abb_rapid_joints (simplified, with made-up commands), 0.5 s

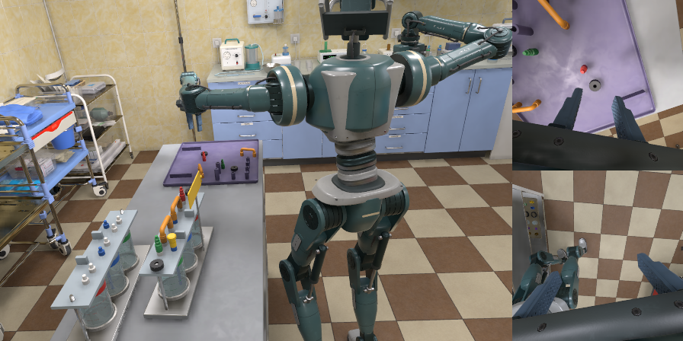R joints 30 108 -7 125 -63 100 -148, 282 -387 339, 0 0 -100, 0 -100 0, 110. L joints 80 52 -78 60 -98 91 -47, 555 442 156, 0 0 -100, 81 58 0, 44. Torso joints 481. Base. Camera -1008 600 731, 86 -23 -46, -29 -96 -5
T_ROB_R: MoveAbsJ [30.0,107.6,-6.7,124.9,-63.2,100.2,-148.3], v10, fine, tool0;
T_ROB_R: g_MoveTo 110.0;
T_ROB_L: MoveAbsJ [79.9,51.8,-77.7,59.7,-97.7,90.7,-47.0], v10, fine, tool0;
T_ROB_L: g_MoveTo 43.8;
Set_torso [481.3];
Set_base [0.0,0.0,0.0];

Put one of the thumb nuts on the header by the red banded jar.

T_ROB_R: MoveAbsJ [29.9,107.6,-6.8,124.8,-63.3,100.2,-148.4], v40, fine, tool0;
T_ROB_L: MoveAbsJ [79.8,52.0,-77.6,60.0,-97.7,90.3,-46.9], v80, fine, tool0;
Set_base [6.6,-4.8,-2.0];
